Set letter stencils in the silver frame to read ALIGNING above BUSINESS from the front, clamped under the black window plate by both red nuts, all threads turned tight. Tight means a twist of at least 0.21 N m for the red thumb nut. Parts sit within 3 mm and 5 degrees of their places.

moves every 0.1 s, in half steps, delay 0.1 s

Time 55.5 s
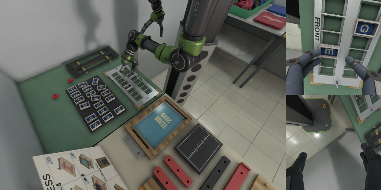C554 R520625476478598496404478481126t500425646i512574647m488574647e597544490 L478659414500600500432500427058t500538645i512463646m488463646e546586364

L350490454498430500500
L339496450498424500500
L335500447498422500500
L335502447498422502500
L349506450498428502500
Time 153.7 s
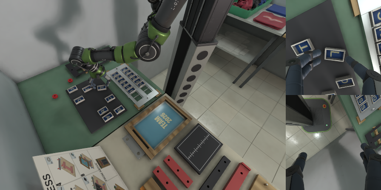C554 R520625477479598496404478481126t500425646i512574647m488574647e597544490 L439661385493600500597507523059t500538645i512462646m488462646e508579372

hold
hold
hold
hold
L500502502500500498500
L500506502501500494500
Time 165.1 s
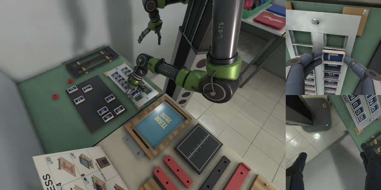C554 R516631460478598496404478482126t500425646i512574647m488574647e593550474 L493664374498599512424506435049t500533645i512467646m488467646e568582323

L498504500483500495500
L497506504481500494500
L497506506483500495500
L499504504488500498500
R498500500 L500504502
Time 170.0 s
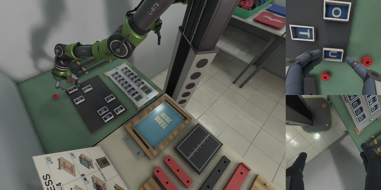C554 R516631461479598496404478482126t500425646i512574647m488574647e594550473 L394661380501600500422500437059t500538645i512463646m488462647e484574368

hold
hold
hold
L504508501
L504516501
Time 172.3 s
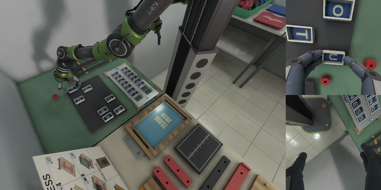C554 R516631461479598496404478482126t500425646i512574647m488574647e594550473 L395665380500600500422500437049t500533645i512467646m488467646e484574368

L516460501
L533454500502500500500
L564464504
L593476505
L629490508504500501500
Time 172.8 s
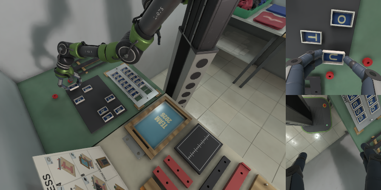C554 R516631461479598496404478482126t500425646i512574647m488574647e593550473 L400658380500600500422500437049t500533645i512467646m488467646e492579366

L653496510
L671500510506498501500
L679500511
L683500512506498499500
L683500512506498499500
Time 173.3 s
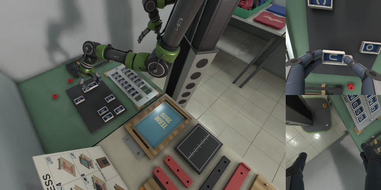C554 R516631461479598496404478482126t500425646i512574647m488574647e593550473 L435657383498600503423501436049t500533645i512467646m488467646e528591356

L683502512
L683502510506500499500
L683502510506500499500
L683502510
L681502512506498499500
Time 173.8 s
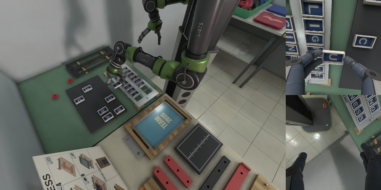C554 R516631461478598496404478482126t500425646i512574647m488574647e593550473 L472657386498600507423503436049t500533645i512467646m488467646e553589339

L677502511
L659504508506498499500
L637506506
L605514504
L577522504502500498500
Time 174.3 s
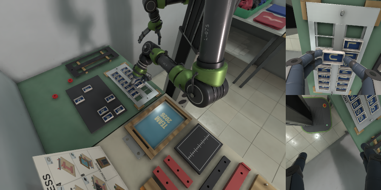C554 R516631460478598496404478482126t500425646i512574647m488574647e593550473 L502657387496599510424504435049t500533645i512467646m488467646e555584319

L546528505
L524526502
hold
L502508500
hold
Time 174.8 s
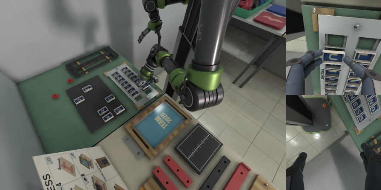C554 R516631461478598496404478482126t500425646i512574647m488574647e593550473 L509661388497599511424505435049t500533645i512467646m488467646e549583314

hold
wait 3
L498502502
hold
hold
hold
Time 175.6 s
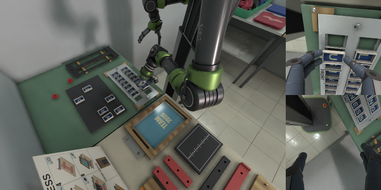C554 R516631460478598496404478482126t500425646i512574647m488574647e594550473 L509662388497599511424505435049t500533645i512467646m488467646e549583314

L498506500
L498512500502500498500
L498514500
L498512500
L499508496
L498506491498500500500
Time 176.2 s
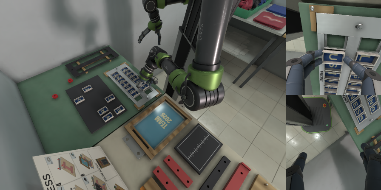C554 R516631460478598496404478482126t500425646i512574647m488574647e594550473 L509664388498599512424506435049t500533645i512467646m488467646e549583314

L497504493490500498500
L498504500484500497500
L497504504480500496500
L499506506482500497500
hold
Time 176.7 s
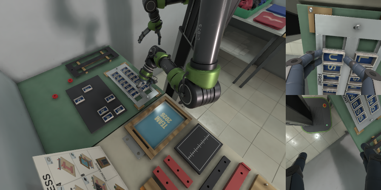C554 R516631461478598496404478482126t500425646i512574647m488574647e594550473 L509665387499600504424502435049t500533645i512467646m488467646e548584317

hold
L498502500498500500500
hold
hold
hold
Lt500494499i500506499m500506499
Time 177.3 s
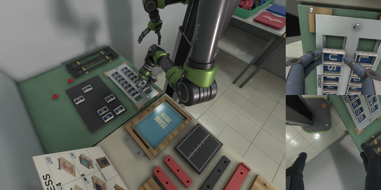C554 R516631461478598496404478482126t500425646i512574647m488574647e593550473 L509665388500600500424500435049t500533645i512467646m488467646e547586320

Lt500499500i500500501m500500501
Lt500501500i500498500m500498500
Lt500502500i500497500m500497500
Lt500503500i500497500m500497500
Lm500497500
Li500497500m500497500
Lm500497500
L500496500i500497500m500497500
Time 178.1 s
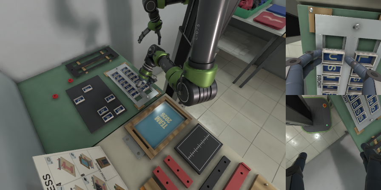C554 R516631461478598496404478482126t500425646i512574647m488574647e593550473 L509665388500600500424500435056t500537645i512464646m488464646e547586320

L498484500i500497500
L490470488t500501500i500499500m500499500
L473460469
L450462442i500501500m500501500
L425474413500502500500
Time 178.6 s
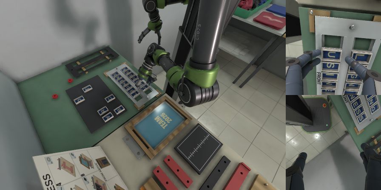C554 R516631461478598496404478482126t500425646i512574647m488574647e594550473 L507661386500600500424500435059t500537645i512462646m488462646e549585319

L410486394
L402494384
L400498381500502502500
L400500381
L402504384
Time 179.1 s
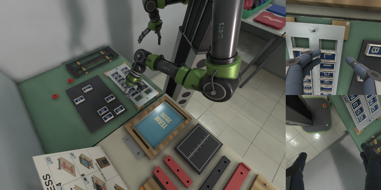C554 R516631460478598496404478482126t500425646i512574647m488574647e594550473 L489658364502600501423502436059t500538645i512462646m488462646e573583333

L408512393
L423516410497502504500
L447518437
L470514464
hold
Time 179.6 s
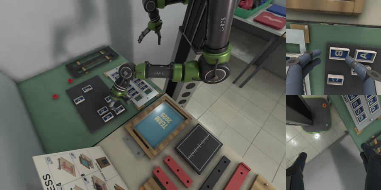C554 R516631461478598496404478482126t500425646i512574647m488574647e594550473 L473660346501600500422501437059t500538645i512462646m488462646e570586350

hold
hold
hold
hold
L498510500
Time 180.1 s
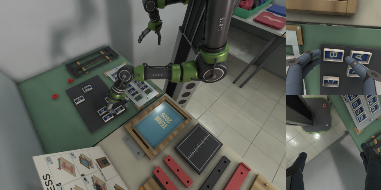C554 R516631461478598496404478482126t500425646i512574647m488574647e594550473 L472661344500600500422500437059t500538645i512462646m488462646e569586350

L498520502
L498522502
L498518502
hold
L500506500
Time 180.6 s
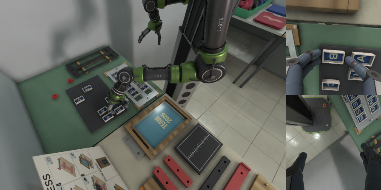C554 R516631460478598496404478482126t500425646i512574647m488574647e594550473 L472664345500600500422500437059t500538645i512462646m488462646e569586350

hold
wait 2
Lt500496500i500504500m500504500
Li500505500m500505500
Lt500495500i500505500m500505500
Lt500496500i500505500m500505500
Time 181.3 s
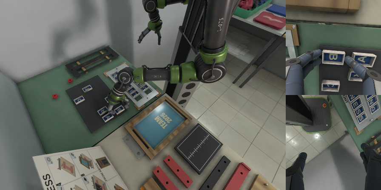C554 R516631461478598496404478482126t500425646i512574647m488574647e594550473 L472665345500600500422500437052t500535645i512466646m488466646e568586350

Lt500498500i500501500m500501500
Lt500493499i500505499m500505499
Lt500488498i500509499m500508499
Lt500487497i500510498m500510498
L500498500t500487497i500511498m500511498
L500486500t500487497
L504474503
L519460516502500500500
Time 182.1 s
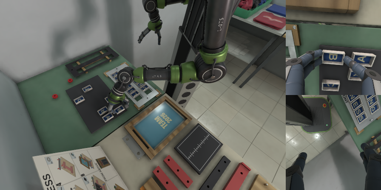C554 R516631461478598496404478482126t500425646i512574647m488574647e594550473 L472663345500600500422500437049t500533645i512467646m488467646e569586350

L542456536504500501500
L573466565506498501500
L600480586508498501500
L611492592510498502500
L609498590510498502500
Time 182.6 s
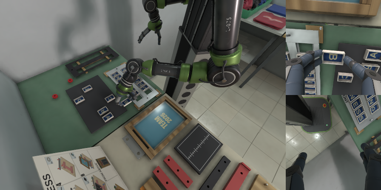C554 R516631461478598496404478482126t500425646i512574647m488574647e593550473 L484657355499600503423501436049t500533645i512467646m488467646e577582341

L602500584510498500500
L597502581508498500500
L593504581508498500500
L588512576508498500500
L581520568
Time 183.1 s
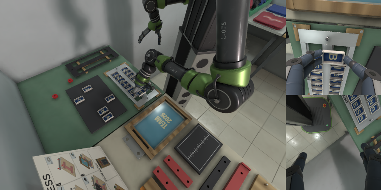C554 R516631460478598496404478482126t500425646i512574647m488574647e594550473 L505657373497600509424503435049t500533645i512467646m488467646e567577312

L563526553504500499500
L540526534
L519520518502500498500
hold
hold
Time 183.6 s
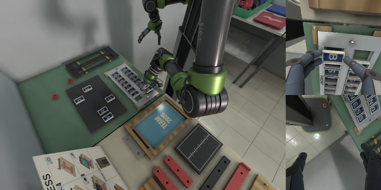C554 R516631461478598496404478482126t500425646i512574647m488574647e593550473 L515662381497599511424505435049t500533645i512467646m488467646e547579306

hold
L500502500
L500508500500500498500
L500514500
L500514500
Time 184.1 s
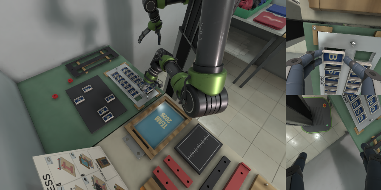C554 R516631460478598496404478482126t500425646i512574647m488574647e594550473 L515662381498599512424506435049t500533645i512467646m488467646e547579306

L498512500
L499508496
L497506493498498500500
L497504493492498499500
L498504500485500495500
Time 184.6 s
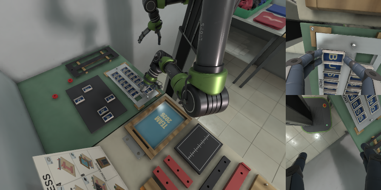C554 R516631460478598496404478482126t500425646i512574647m488574647e594550473 L515665380498599511424506435049t500532645i512466646m488467646e548579307

L499504504481500494500
L499506506483500495500
L499504504488500498500
hold
hold
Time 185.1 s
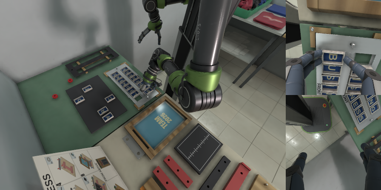C554 R516631461478598496404478482126t500425646i512574647m488574647e593550473 L515665381500600501425501434049t500532645i512466646m488466646e547582312

hold
L500500500
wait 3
Lt500490498i500510498m500510498
Lt500496500i500504500m500504500
Lt500501500i500499500m500499500
Lt500502500i500498500m500498500
Lt500502500i500497500m500497500
Lt500502500i500497500m500497500
hold
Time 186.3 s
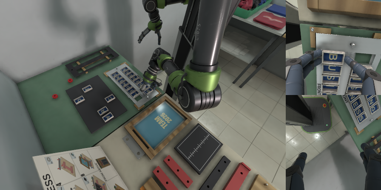C554 R516631460478598496404478482126t500425646i512574647m488574647e594550473 L515665381500600500424501435054t500535645i512464646m488464646e546583312

Lt500502500i500498500
Li500498500
L498492500
L496480499i500499500
L480468486t500501500i500501500
L463458471
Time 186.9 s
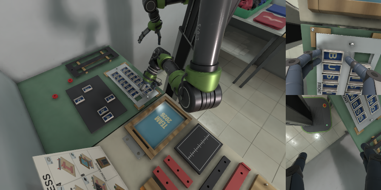C554 R516631460478598496404478482126t500425646i512574647m488574647e594550473 L515663381501600500424501435058t500537645i512462646m488462646e546582312

L437466447
L419478432500502500500
L405490421
L400496416
L398498416
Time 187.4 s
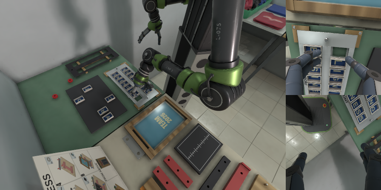C554 R516631460478598496404478482126t500425646i512574647m488574647e593550473 L499658367502600501424502435058t500538645i512463646m488462646e569580319

L393500411
L384500405499502504500
L373500395
L367502387497504504500
L369504388
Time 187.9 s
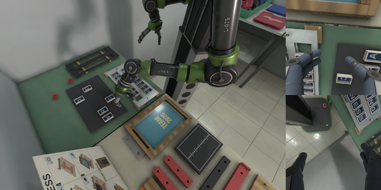C554 R516631461478598496404478482126t500425646i512574647m488574647e594550473 L478658351501600501423502436058t500538645i512463646m488462646e575583342

L383510399
L407514419
L439516448
L466514473
hold
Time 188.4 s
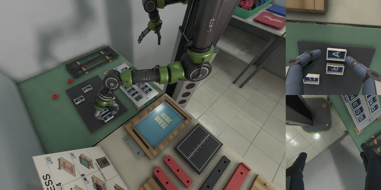C554 R516631460478598496404478482126t500425646i512574647m488574647e594550473 L458661333501600500423501437058t500538645i512463646m488462646e556590354

hold
hold
hold
hold
L500510500
L500520500
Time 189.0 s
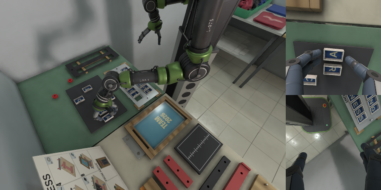C554 R516631461478598496404478482126t500425646i512574647m488574647e594550473 L458661333500600500423500437058t500538645i512463646m488462646e555590354

L500522500
L500518500
hold
hold
L500502500
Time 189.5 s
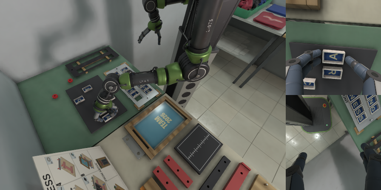C554 R516631460478598496404478482126t500425646i512574647m488574647e594550473 L458665333500600500423500437058t500538645i512463646m488462646e554590354

hold
hold
Lt500495500i500505500m500505500
hold
Li500505500m500505500
Lt500501500i500500501m500501500
